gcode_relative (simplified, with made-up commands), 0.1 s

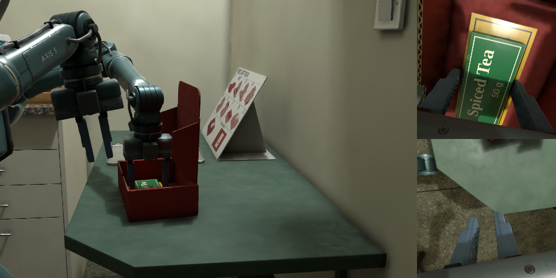R 377 -219 982, 16 2 -99, 97 15 16, 21. L 461 15 836, 0 1 -100, 99 16 1, 67. Base. Camera 467 -985 1185, 13 96 -23, 99 -13 1

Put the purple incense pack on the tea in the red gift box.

T2 G91 G1 X-1.0 Y0.2 Z16.8 A0.2 B-1.3 C0.0 S66.7
